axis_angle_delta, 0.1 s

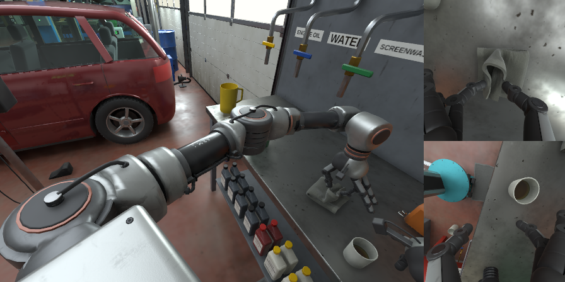R 462 -119 109, 3 0 -100, 100 0 3, 79, tips 0 -49 145, 23 103 129, 0 48 147, -23 103 129. L 698 47 56, -1 -5 -100, 13 99 -5, 27, tips 0 23 145, 23 -102 129, 0 -22 147, -23 -98 133. Base. Camera 111 62 564, 56 57 -61, 71 -70 0

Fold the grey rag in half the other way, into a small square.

right position: 0.0 0.0 0.0; gripper: 8.0; thumb: 0.0 0.0 0.0; index: 0.0 -0.1 0.1; middle: 0.0 0.0 0.0; ring: 0.0 0.0 0.0
left position: -1.4 -0.1 2.7; rotation: 0.68 0.73 0.04 0.1; gripper: 1.4; thumb: 0.0 -0.7 -0.2; index: 0.0 0.4 0.3; middle: 0.0 1.0 -0.3; ring: 0.0 -0.2 -0.2
base: 0.0 0.0 0.0
